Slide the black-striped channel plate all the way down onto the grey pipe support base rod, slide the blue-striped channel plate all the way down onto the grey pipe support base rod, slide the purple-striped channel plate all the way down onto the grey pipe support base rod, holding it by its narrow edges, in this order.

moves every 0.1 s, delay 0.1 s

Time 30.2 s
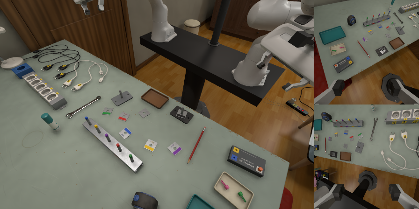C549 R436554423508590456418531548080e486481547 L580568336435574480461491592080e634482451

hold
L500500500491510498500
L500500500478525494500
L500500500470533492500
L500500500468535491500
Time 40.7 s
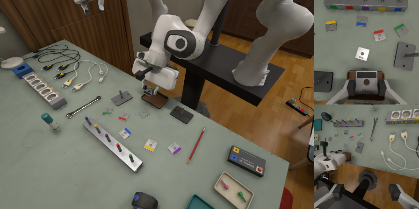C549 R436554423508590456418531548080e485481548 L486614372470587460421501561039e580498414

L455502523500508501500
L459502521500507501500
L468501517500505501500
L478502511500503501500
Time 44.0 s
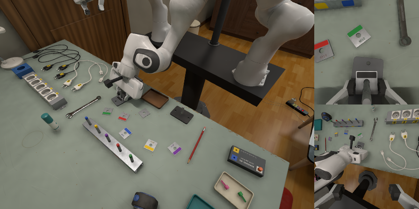C549 R436554423508590456418531548080e485481548 L457631377465587465429500571039e562520411

hold
L500501500500500500513
hold
hold
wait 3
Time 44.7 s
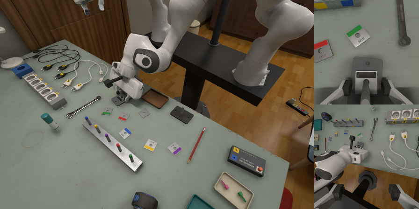C549 R436554423508590456418531548080e485481548 L457631377465587465429500571052e562520411

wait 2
L500489499
L501475498
L501461493
L503460486
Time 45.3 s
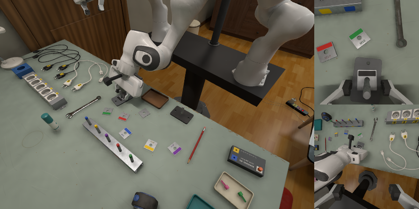C549 R436554423508590456418531548080e485481548 L457624377464587465430500571052e566514410

L505471470
L508487456
L510500448500499500500
L509503448
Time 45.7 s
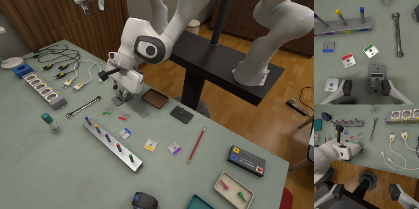C549 R436554423508590456418531548080e485481548 L460613365465587465429500571052e571510405

L509505449
L509506448500499500500
L509513453
L507517460
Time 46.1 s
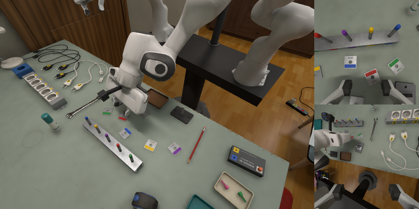C549 R436554423508590456418531548080e486481548 L465616341465587464429501570052e572514394

L505521473
L502518487
L500511498
hold
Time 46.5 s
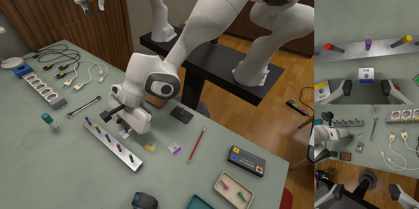C549 R436554423508590456418531548080e486481548 L467624329465587465429500570052e572521386

hold
L500500501
hold
R500500500
L500504500
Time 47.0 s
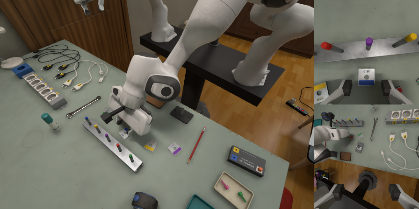C549 R436554423508590456418531548080e485481548 L468625329465587464429500570052e571522386

L500511500500499500500
L501516501e493509503
L501515501e493509503
L500511500e495507501
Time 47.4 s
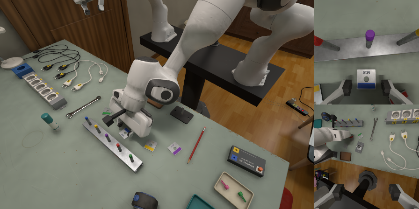C549 R436554423508590456418531548080e486481547 L468630329466587464428500569052e570524387

L499509500e497506500
L500506500e498504500
Le499501500
hold
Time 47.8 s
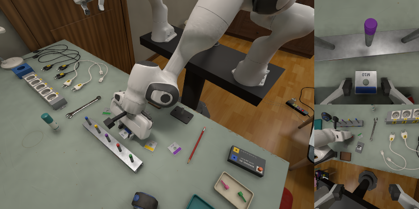C549 R436554423508590456418531548080e486481547 L468633329465587464428500569052e568527387

L500501500500500500460
L500501500500500500460
L500501500500500500460
hold
L500501500500500500460
L500501500501500500490
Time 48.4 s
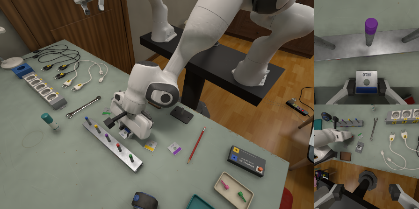C549 R436554423508590456418531548080e486481547 L468633329465586464428500569039e568527387

L500501500500500500490
L500501500500500500490
hold
hold
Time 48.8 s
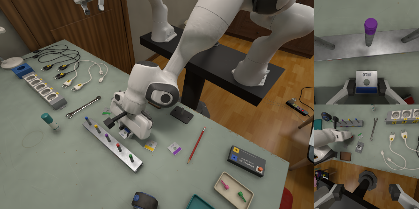C549 R436554423508590456418531548080e486481547 L468633329465587464428500569039e568527387

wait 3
L500489500
L500477502
L499464510
L498463522
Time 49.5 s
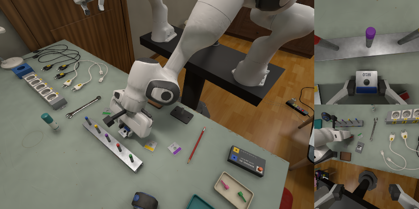C549 R436554423508590456418531548080e486481547 L468628329465586464428500569039e570523387

L497472535500501500500
L496484545
L496494550
L496497550500501499500
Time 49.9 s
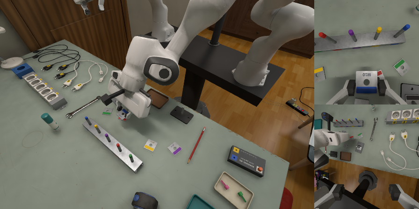C549 R436554423508590456418531548080e486481547 L466616344464586464429499570039e573513395

L496500550
L496500550
L497500549e497494527
L497500544
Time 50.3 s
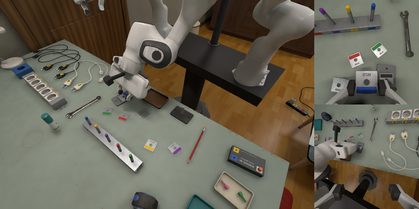C549 R436554423508590456418531548080e486481547 L464615366465587465429500571039e571508406

L497500534
L498500523
L499500511500501500500
hold
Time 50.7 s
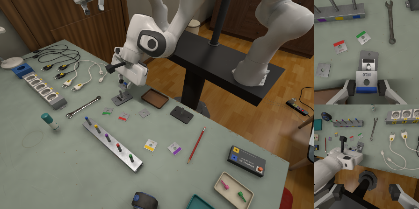C549 R436554423508590456418531548080e486481547 L462615381465587464429500570039e571507414

hold
L500500500
L499500500
L495501495
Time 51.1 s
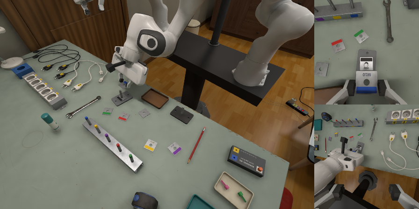C549 R436554423508590456418531548080e486481548 L462615382464587465430500571039e571507415

L490501490
L490502489
L492503491
L494504495
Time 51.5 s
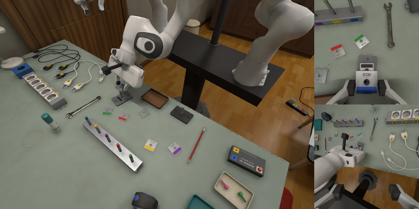C549 R436554423508590456418531548080e486481547 L458616378465587465430500571039e569509412

L497505497
L499504498
L500505499
L500506500
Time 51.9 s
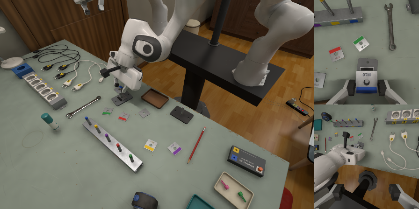C549 R436554423508590456418531548080e486481547 L457618377464587465430500571039e567512411

L500505501
L500503500
hold
hold
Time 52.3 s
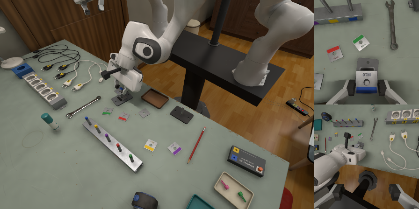C549 R436554423508590456418531548080e486481547 L457620377464587465430500571039e566513411

hold
L500506500
L500512500
L500517500
L500516500
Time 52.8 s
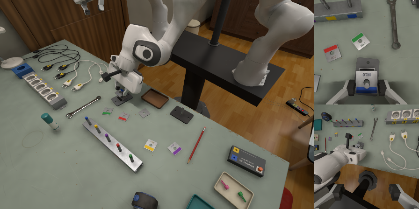C549 R436554423508590456418531548080e486481547 L457624377465587465430500571039e565514411

L500514500
L500512500
L500509500
L500506500
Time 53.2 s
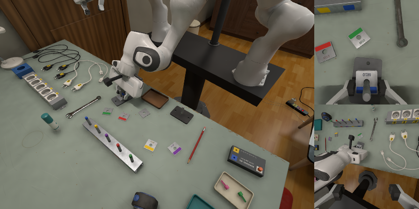C549 R436554423508590456418531548080e486481547 L457630377464587465430500571039e562519412

L500502500
hold
hold
L500501500500500500513
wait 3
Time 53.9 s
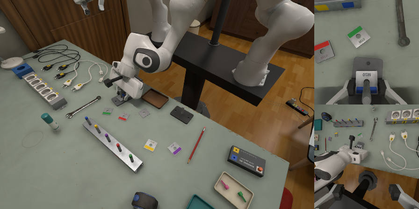C549 R436554423508590456418531548080e486481547 L457631377464587465430500571039e562519412

hold
hold
hold
hold
L500487500
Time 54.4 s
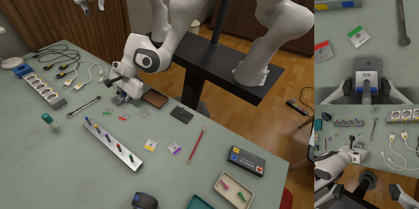C549 R436554423508590456418531548080e486481547 L457631377464587465430500571052e562519412

L501473499
L505462494
L512463487
L522473474500501500500
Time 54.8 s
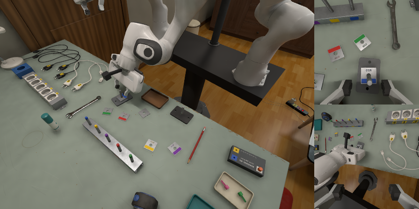C549 R436554423508590456418531548080e486481547 L459618375464586465430500571052e567513411

L531488464501502499500
L535499458501501499500
L535501458500501500500
L535503460500502500500
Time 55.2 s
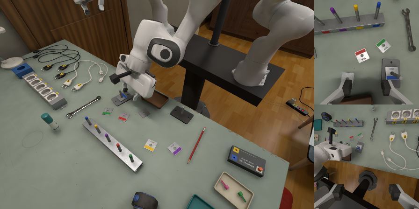C549 R436554423508590456418531548080e486481548 L473613360463586466432500573052e576504405

L535504458
L535504458501501499500
L535503459
L535503459500501500500
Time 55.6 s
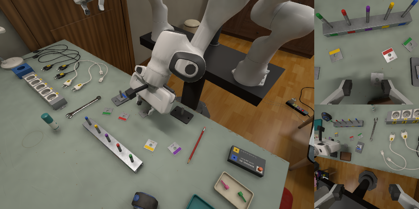C549 R436554423508590456418531548080e486481547 L489614342463587467433500575052e583502397

L535503460
L534503459500501500500
L535505459500502500500
L533511463
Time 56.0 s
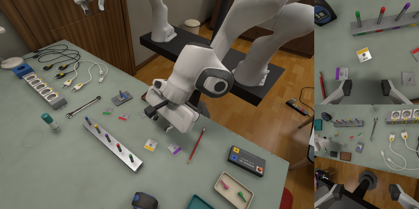C549 R436554423508590456418531548080e486481548 L507616323462586467436500576052e593502384

L528517467501501500500
L518520479
L510518489500500500500
L502511498
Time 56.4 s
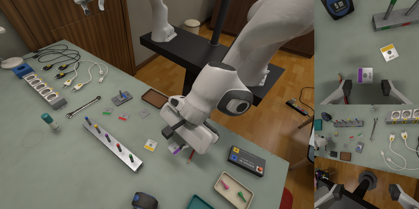C549 R437554423508590456418531548080e486481548 L516623313462587469436500577052e597506376

hold
hold
L499500500
L500501500
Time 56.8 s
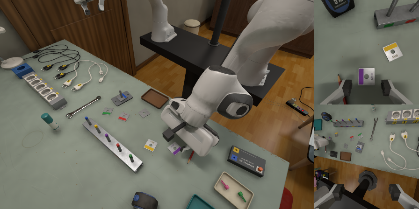C549 R436554423508590456418531548080e486481547 L516625313462587468436500577052e596508375

L500507500
L500514501
L500516501
L500512500
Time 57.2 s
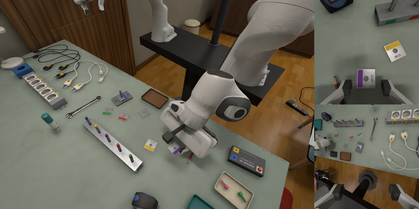C549 R436554423508590456418531548080e486481547 L516630313462587468436500577052e592511375

L499509499
L499508500
hold
hold
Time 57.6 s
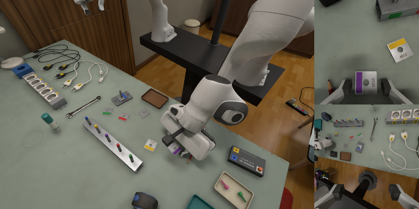C549 R436554423508590456418531548080e486481547 L516633313462587468436500577052e590513375

hold
L500500500500500500460
L500500500500500500460
L500500500500500500460
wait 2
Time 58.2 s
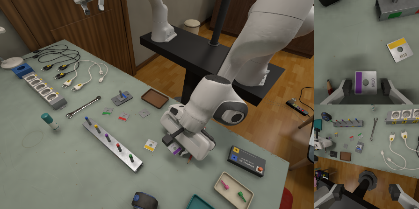C549 R436554423508590456418531548080e486481547 L516633313462587468436500577049e589513375

L500500500500500500461
hold
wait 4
L500489500
L499476502
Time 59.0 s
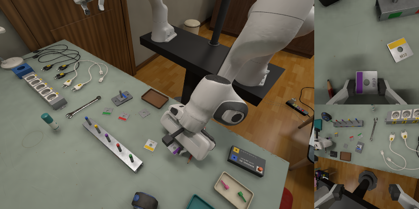C549 R436554423508590456418531548080e486481547 L516633313462587468436500577039e589513375

L493465509e516477511
L487464518500499500500e511476519
L480473529500498500500e498481525
L474485536
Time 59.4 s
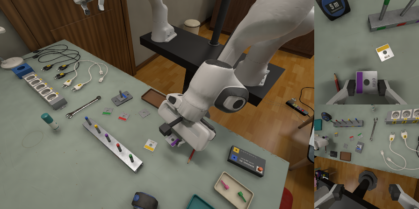C549 R436554423508590456418531548080e486481547 L513619317461586468436500577039e595504380

L470496541500499499500
L470498541500498499500
L470499541500498500500
L470500541
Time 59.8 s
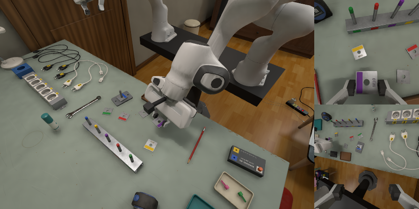C549 R436554423508590456418531548080e486481547 L500616334463587467434500575039e588501392

L470500541499499500500
L470500541
L470499541500499500500
L471500540
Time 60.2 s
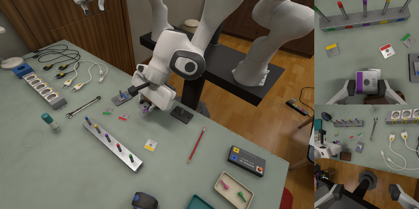C549 R436554423508590456418531548080e486481547 L486615351463586466432500574039e580502403

L471500541500499500500
L471500541500499500500e487506522
L471499539500499500500e488507521
L474500536e490507516
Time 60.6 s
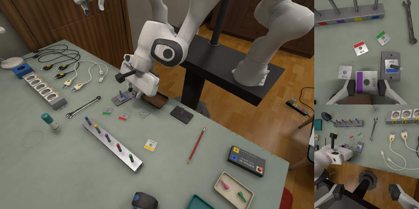C549 R436554423508590456418531548080e486481547 L472616369464587466431500572039e574504411

L480500528499499501500e492506512
L487499519e495504508
L494499509500500500500e498502503
hold
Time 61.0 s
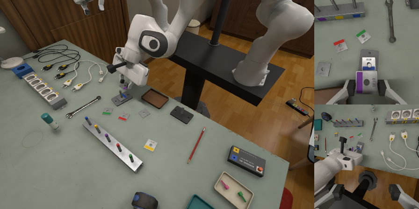C549 R436554423508590456418531548080e486481547 L463616382464586464430500571039e570507416

L500500500
hold
L499500499
L494500494
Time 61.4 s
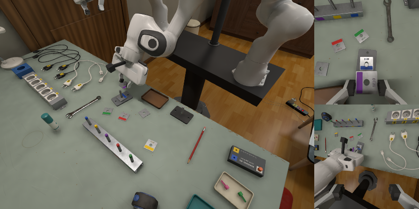C549 R436554423508590456418531548080e486481548 L462616382465587465430500571039e570507416

L489501490
L489502490
L491503492
L494503494
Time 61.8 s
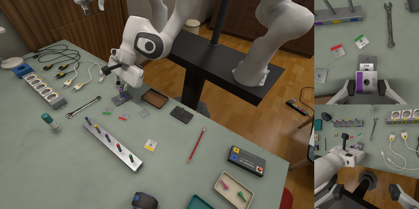C549 R436554423508590456418531548080e486481547 L458616378465587465430500571039e568509414

L497505497
L498504500
L500505500
L501506500
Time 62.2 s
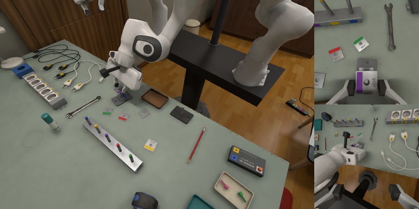C549 R436554423508590456418531548080e486481547 L457618377465587465430500571039e567512413

L500505500
hold
L500501500
hold
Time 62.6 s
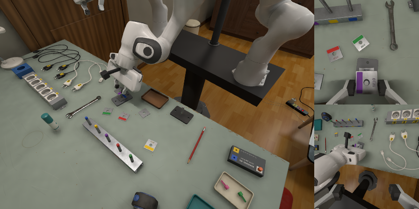C549 R436554423508590456418531548080e486481547 L457620377465587465430500571039e566513413

hold
L500506500
L500512500
L500515500
L500514500
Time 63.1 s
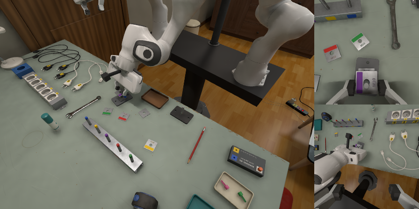C549 R436554423508590456418531548080e486481547 L457624377465587465430500571039e565514413

L500512500
L500512500
L500508500
L500506500
